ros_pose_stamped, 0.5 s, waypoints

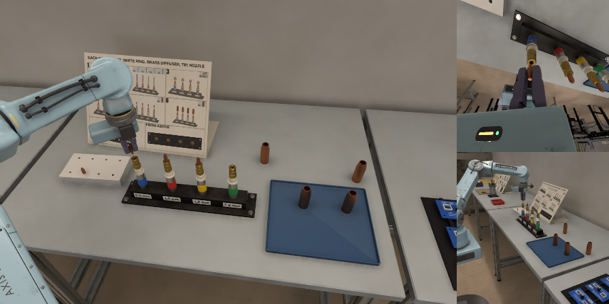R 598 115 190, 0 0 -100, 48 -88 0, 9. Base. Camera 48 -173 717, 71 6 -70, 6 -100 -3
pose: {position: {x: 0.5982, y: 0.1150, z: 0.1900}, orientation: {x: -0.969, y: -0.247, z: -0.003, w: 0.001}}
gripper: {position: 0.0086}
base: {forward: 0.0000, left: 0.0000, turn_left: 0.000}

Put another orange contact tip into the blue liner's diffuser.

pose: {position: {x: 0.5963, y: 0.1104, z: 0.1849}, orientation: {x: -0.970, y: -0.243, z: -0.002, w: 0.000}}
gripper: {position: 0.0000}
